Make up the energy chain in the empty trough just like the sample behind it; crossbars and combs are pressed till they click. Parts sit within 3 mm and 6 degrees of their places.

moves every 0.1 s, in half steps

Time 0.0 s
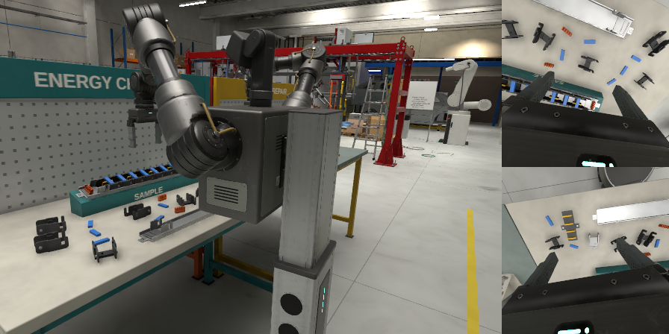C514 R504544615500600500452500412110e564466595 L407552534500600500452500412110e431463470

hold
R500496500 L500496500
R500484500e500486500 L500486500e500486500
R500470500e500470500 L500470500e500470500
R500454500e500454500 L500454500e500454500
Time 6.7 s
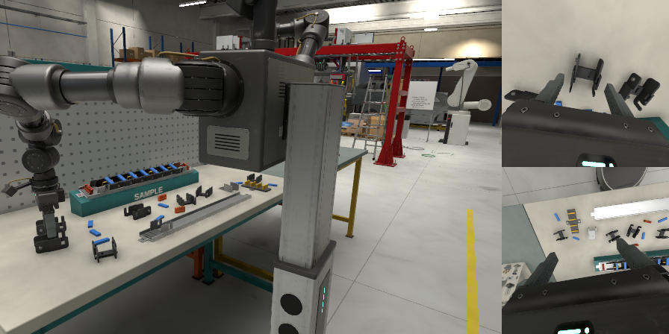C514 R504512615500600500452500412110e564434595 L356608468500600500439500579076e377504421

L501542503e503522514
L500534500
L500522500
L501514498
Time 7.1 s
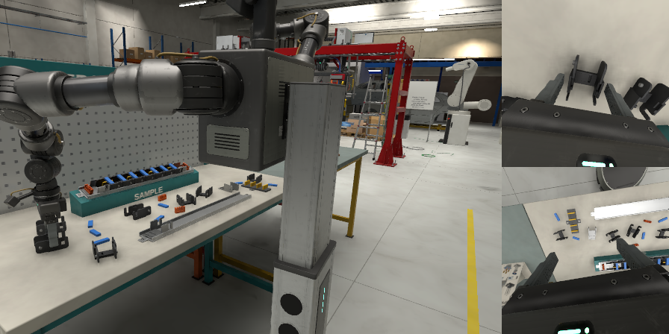C514 R504512615500600500452500412110e564434595 L356615468500600500439500579076e377508424

hold
hold
L500500500502500501472
hold
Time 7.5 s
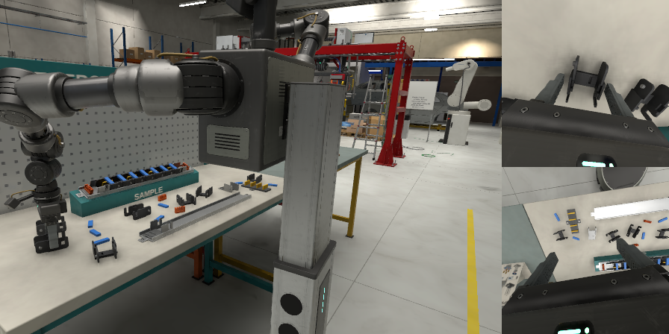C514 R504512615500600500452500412110e564434595 L356615468500600500439500579076e377509424

L500498500500500500500
hold
hold
L500500500
hold
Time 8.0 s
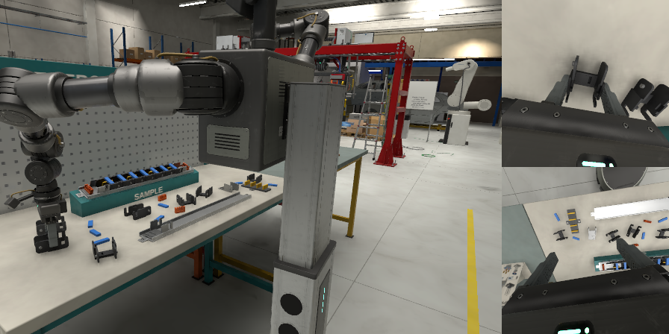C514 R504512615500600500452500412110e564434595 L356615468500600500439500579057e377509424

hold
L500476500
L506452502
L526430512500496500500
L552428523500492500500
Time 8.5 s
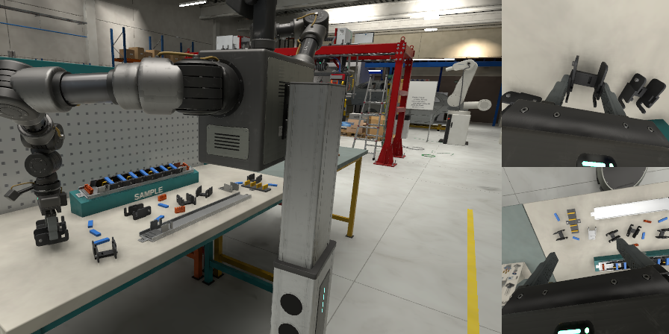C514 R504512615500600500452500412110e564434595 L357608469500600500438500579057e377504422

L580444538500490500500
L599468546500490500500e499480523
L609490552499488497500
L611496553499488497500
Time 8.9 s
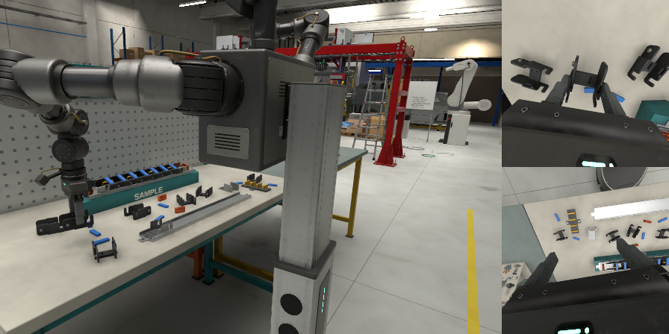C514 R504512615500600500452500412110e564434595 L374601477499600500433499574057e377500425

L612500554499486497500
L613500553500486500500
L611498553500486500500
L613500553500486500500e519510586
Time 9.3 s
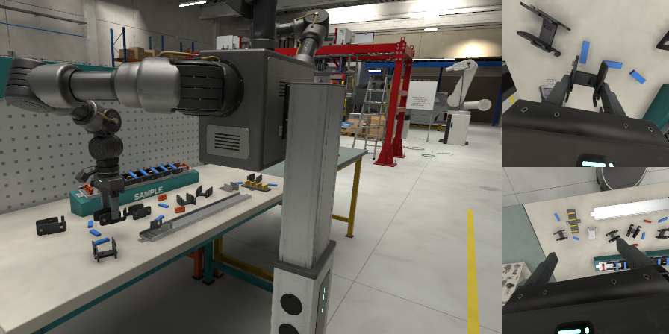C514 R504512615500600500452500412110e564434595 L395600488499600500426500568057e378503437

L612500554501488498500
L611500553500488500500
L612500551501488498500
L607500551500488500500
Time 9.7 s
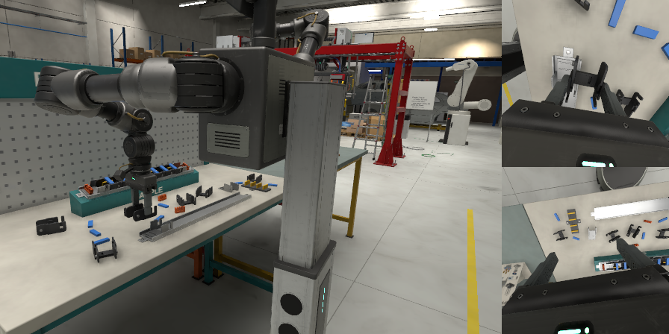C514 R504512615500600500452500412110e564433596 L416601498499600500421499561057e383506455

L597502545501490498500e543504589
L583506538498492499500e546490585
L560508528e536490563
L541510521500496500500e529500544
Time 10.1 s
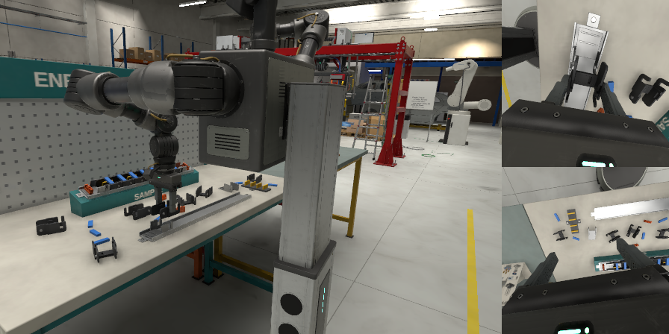C514 R504512615500600500452500412110e564434595 L432601506500600500418500557057e391505471

L521510508
hold
L501500498
hold
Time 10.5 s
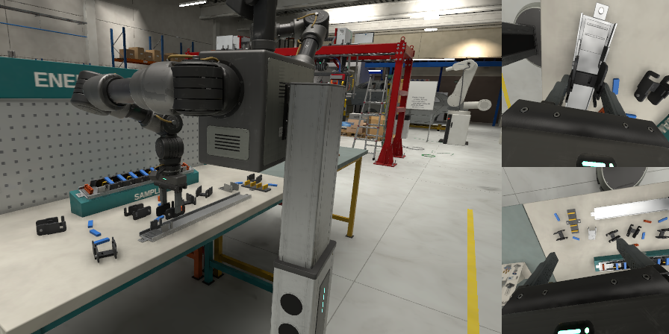C514 R504512615500600500452500412110e564434595 L435603507500600500417500556057e393506473

hold
L499510502
L497520501
L496528500
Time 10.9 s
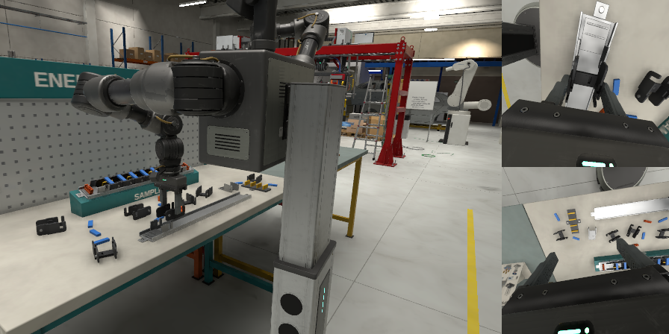C514 R504512615500600500452500412110e564434595 L435605507500600500417500556057e393508473

L498526499
L498528499
L501528498
L500528500
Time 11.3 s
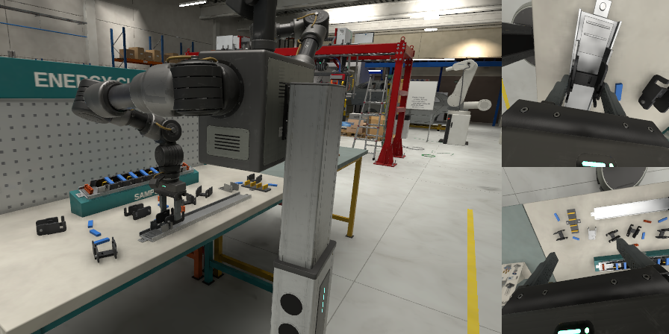C514 R504512615500600500452500412110e564434595 L434610507500600500417500556057e394512473

L500524500
L500520500
L500514500
L500510500
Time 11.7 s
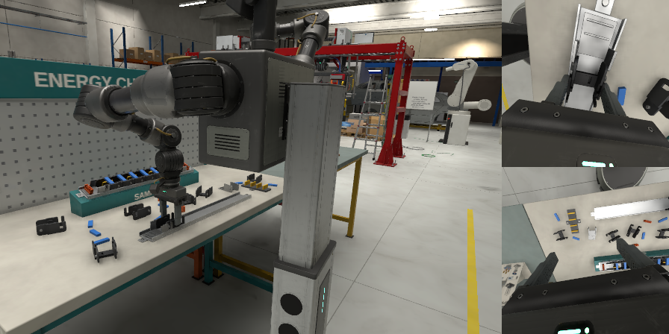C514 R504512615500600500452500412110e564434595 L434614507500600500417500556057e394515473

L500506500
hold
hold
hold
L500502500500500500510
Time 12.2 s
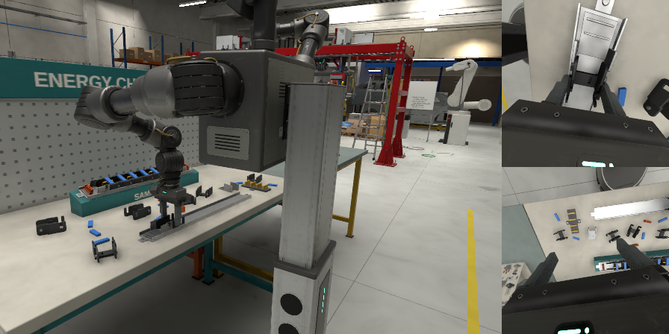C514 R504512615500600500452500412110e564434595 L434614507499600500417499556057e394516473

hold
hold
hold
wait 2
L499480497
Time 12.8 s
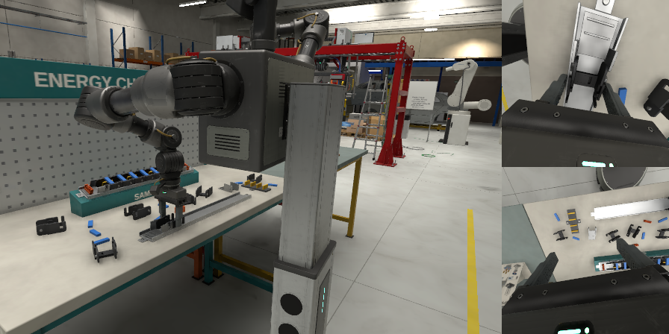C514 R504512615500600500452500412110e564434595 L434615508499600500417499556067e394516473

L496460495500498500500
L482448477501486498500
L466454453499472497509e464460452
L446470428500454500500
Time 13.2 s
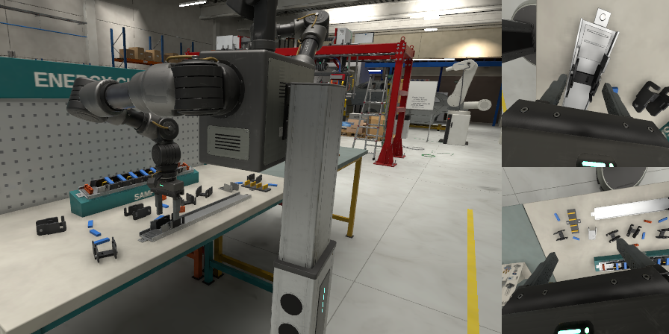C514 R505512616500600500452500412110e564434595 L431607504500600500413500549067e390510468

L436486415500444500500
L433498408500436500500
L431500407498434499500
L433502408498432499500e464496385
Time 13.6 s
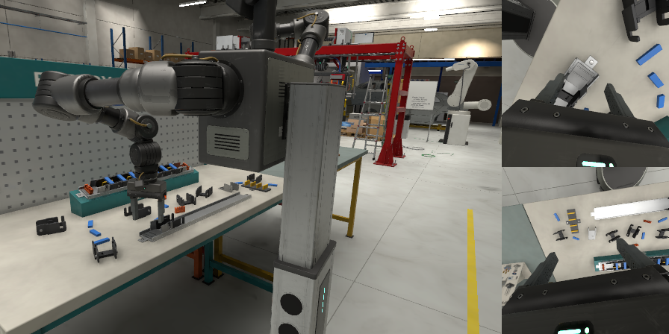C514 R504512615500600500452500412110e564434595 L419605487500600500401500511076e381508449

L433500411500432500500e470492382
L435500412500436500500e478490382
L436502415500440500500
L442504423500450500500
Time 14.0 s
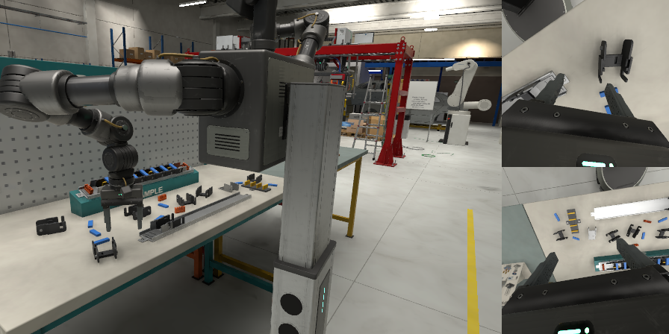C514 R504512615500600500452500412110e564434595 L407605470500600500405500468076e377507426

L452506437500460500500
L465512454500472500500
L477514469500480500500
L488510485
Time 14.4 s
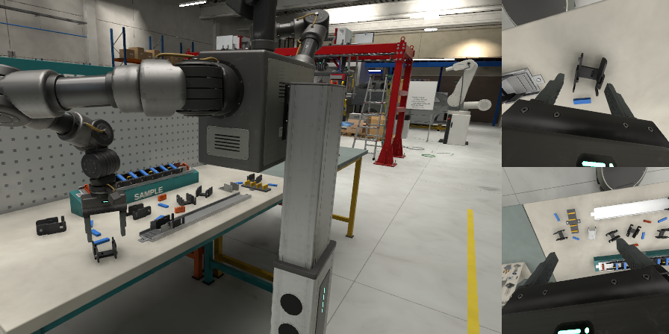C514 R504512615500600500452500412110e564434595 L400607460500600501414500449076e377508412

hold
hold
hold
L498516499
L497530501
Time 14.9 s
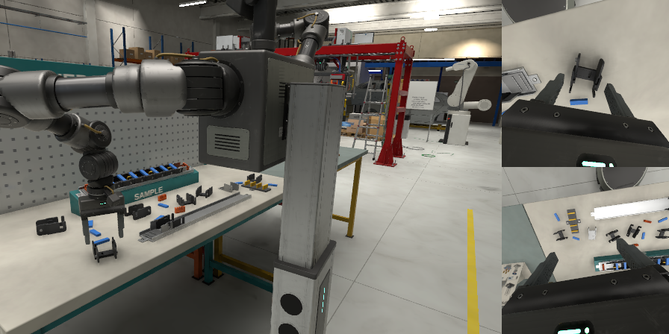C514 R504512615500600500452500412110e564434595 L399608459500600501415500448076e377509411

L497538501
L497532501
L500524500
L500514500
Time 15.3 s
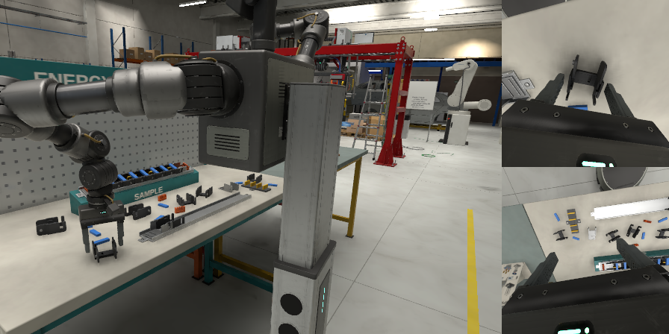C514 R504512615500600500452500412110e564434595 L399615459500600500415500448076e378513411

hold
L500502500
hold
L500502500500500500472
hold
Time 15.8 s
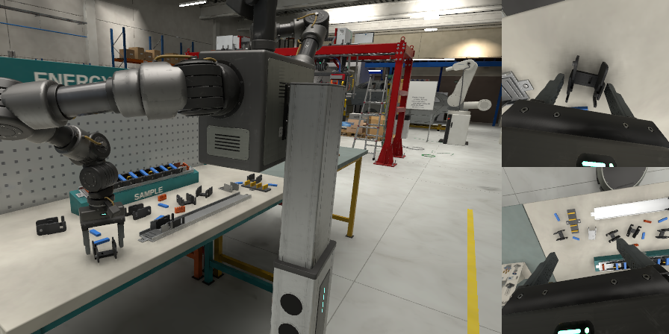C514 R504512615500600500452500412110e564434595 L399616459500600501415500448076e378514411

hold
hold
hold
hold
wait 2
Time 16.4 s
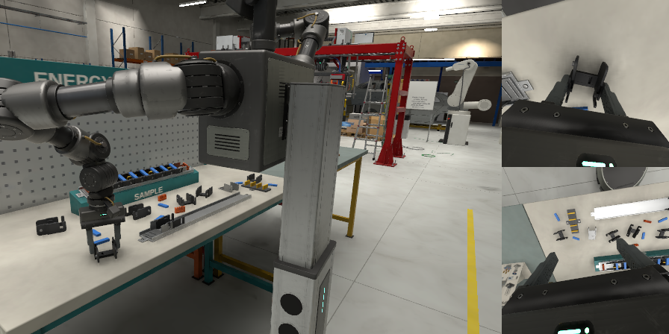C514 R504512615500600500452500412110e564434595 L399616459500600501415500448057e378514411

L500476500500502500500e497474505
L503452502500504500500e495460504
L515430521500516500500
L533428542500528500500
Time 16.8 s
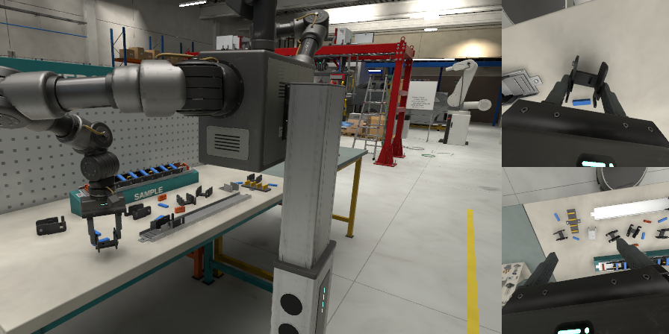C514 R504512615500600500452500412110e564434595 L400607461500600501412500453057e377509412

L550442567497540501500
L563466584497546501500
L571486597498552499500e513494633
L573496598500554500500e521498632
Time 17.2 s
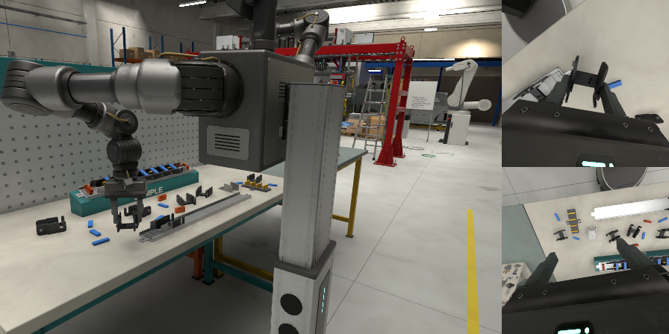C514 R504512615500600500452500412110e564434595 L412600478500600500402500483057e377504433

L574500596501556498500e532502629
L573500594500556500500e538504623
L572498595500556500500e546504619
L572498595502554501500e553500614
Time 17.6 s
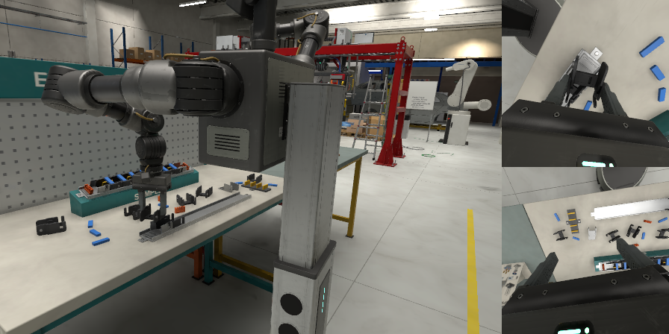C514 R504512615500600500452500412110e564434595 L425600496500600499402500519057e384504457

L573500598503552499500
L569502593502548501500
L562504582500540500500
L553508569500534500500
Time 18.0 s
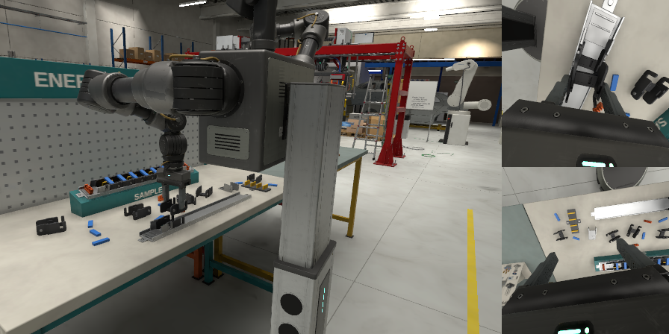C514 R504512615500600500452500412110e564434595 L437601511500600500411500545057e395505476

L538514548501524498500
L525518532503516499500
L510514514
L504506505500502500500
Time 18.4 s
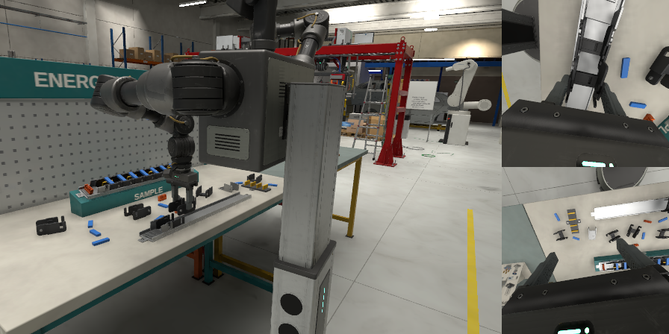C514 R504512615500600500452500412110e564434595 L442604519500600501417500556057e401508483

hold
hold
hold
L500506500
L500512500500502500500
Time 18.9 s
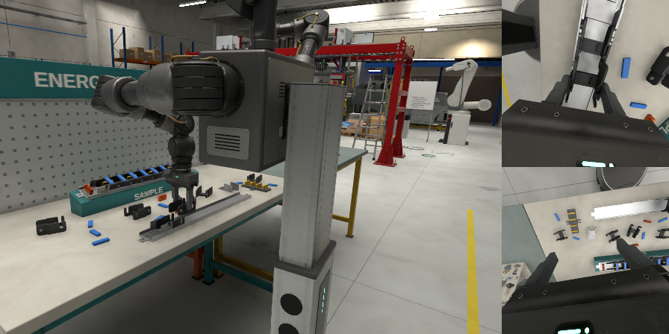C514 R504512615500600500452500412110e564434595 L442604519500600500417500556057e401508483

L500520500
L500524500
L501528498
L501528498e507516504
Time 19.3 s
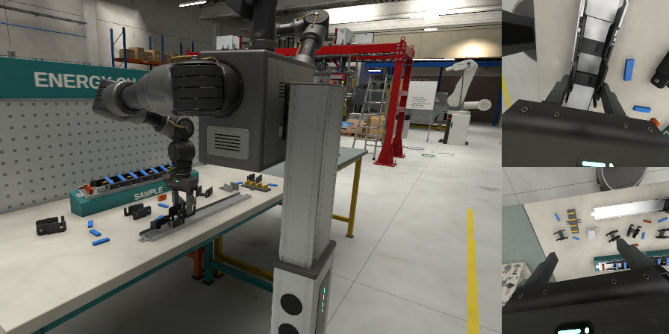C514 R504512615500600500452500412110e564434595 L442609519500600500418500557057e402512483

L500526500
L498524499
L500520500
L500514500
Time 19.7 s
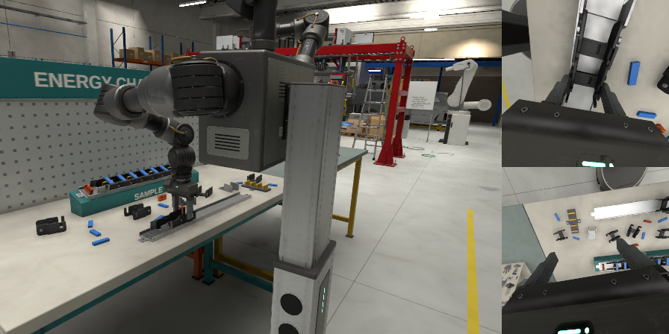C514 R504512615500600500452500412110e564434595 L442613519500600500418500557057e403514484

L500508500
L500506500
hold
hold
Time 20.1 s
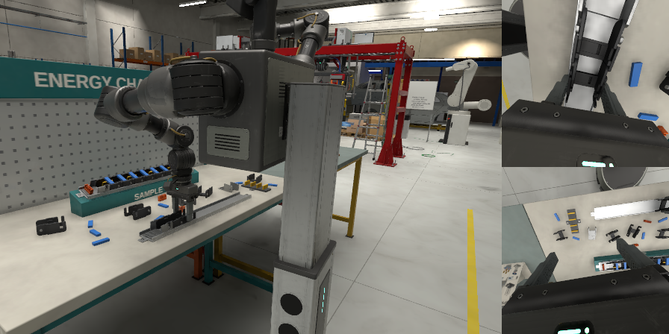C514 R504512615500600500452500412110e564434595 L442615519500600500418500557057e403515484

L501500498500500500510
hold
hold
hold
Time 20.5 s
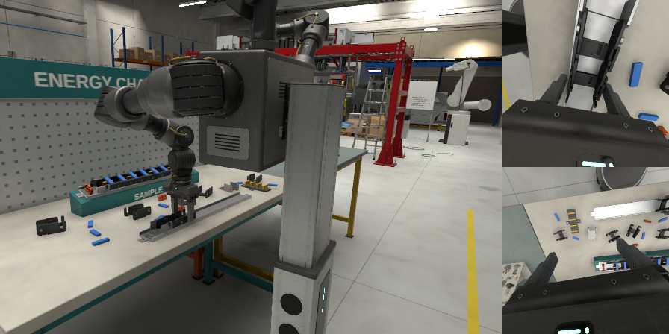C514 R504512615500600500452500412110e564434595 L442615519500600500418500557067e403516484

L498500499
hold
hold
L500478500
L496456500500502500500
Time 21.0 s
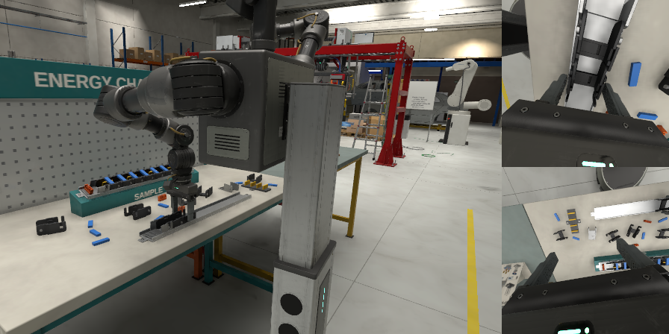C514 R504512615500600500452500412110e564434595 L442613519500600500418500557067e403515484

L467446496499520502500
L434456492499542502466
L409472487499560502500
L397486487499568502500e463454458
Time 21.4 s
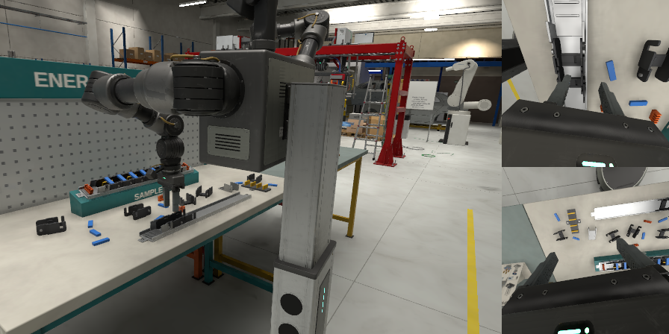C514 R504512615500600500452500412110e564434595 L430605517499600499437500578046e397506479

L397496487499572502500
L401498488499574502500
L408500489501574503500
L408498489500574504500
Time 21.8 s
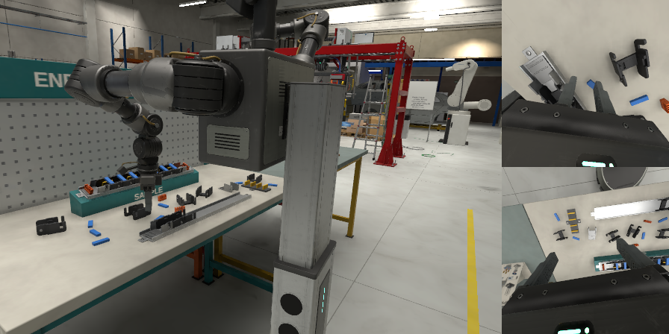C514 R504512615500600500452500412110e564434595 L411605515498600500480500598033e392499471

L410500488501574503500
L409500490501574503500
L409500490501574503500e479488466
L409500490501574503500e481494467
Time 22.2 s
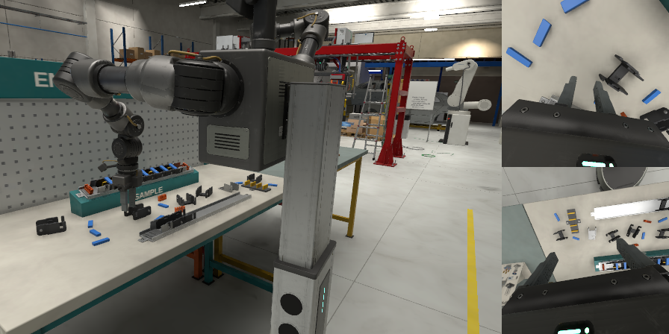C514 R504512615500600500452500412110e564434595 L394605513496600501528500596033e388496466

L408498489501574503500e478508460
L408500489502574504500e480512461
L405504490502574504500e482520465
L403512489502572504500e485528472
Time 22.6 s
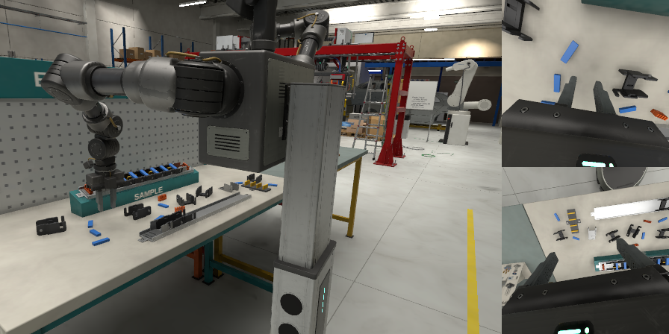C514 R504512615500600500452500412110e564434595 L376605510496600504570500571033e385498459

L417526490502564501500e491538485
L432536492502554501500e496546491
L455544496502542501500
L478538498501528503500
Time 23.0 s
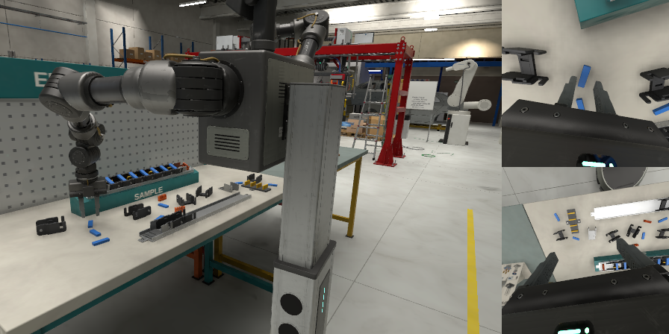C514 R504512615500600500452500412110e564434595 L364612509498600506590499545033e384506457

L494524498501514503500
L500510500502506501500
hold
L500500500500500500500
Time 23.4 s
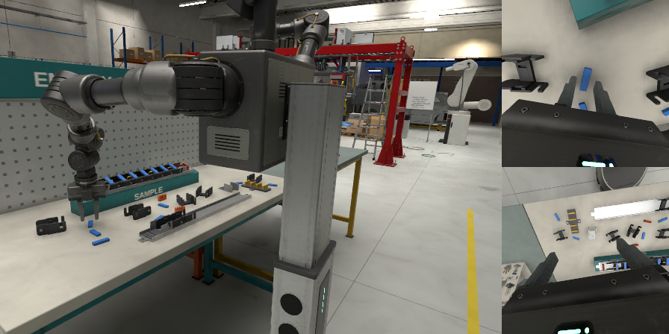C514 R504512615500600500452500412110e564434595 L364614509497600507591500541033e384508457

hold
hold
L500508500
L501518498
